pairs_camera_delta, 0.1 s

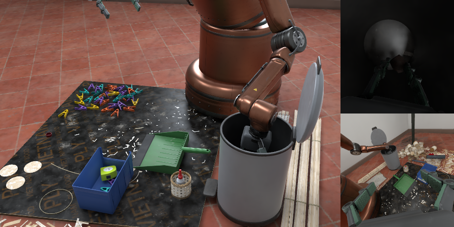R -197 -429 1471, 50 81 -29, -82 34 -47, 138. L 286 209 1297, -9 79 61, -96 -22 14, 50. Camera 1055, -4 -83 -56

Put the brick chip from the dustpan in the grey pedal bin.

R: position x=+0 y=+0 z=+0 | L: position x=+1 y=+17 z=+12 rotation rx=-0.4 ry=+0.1 rz=-0.1 grip=-12
